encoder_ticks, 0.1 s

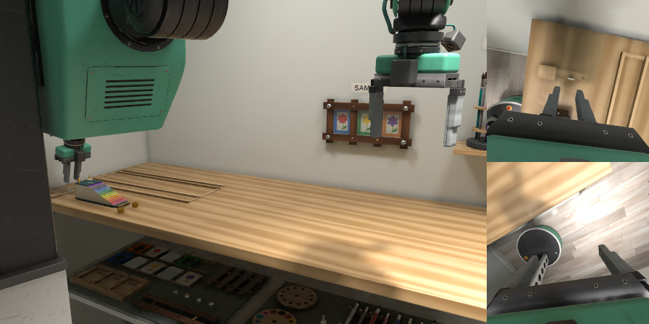R joints -1 125 -20 132 -72 53 -151, 363 -448 321, 0 0 -100, 0 -100 0, 110. L joints 46 103 -101 106 61 -43 -49, 216 694 61, -7 26 -96, 95 30 1, 29. Torso joints 821. Base. Camera -257 -757 424, 64 73 -22, 75 -66 -1
2042,3473,1820,3545,1225,2654,334,110,2569,3219,895,3259,2738,1559,1487,29,821,0,0,2048

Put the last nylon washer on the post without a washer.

2045,3474,1817,3547,1224,2653,334,110,2563,3195,888,3246,2669,1533,1551,29,821,0,0,2048
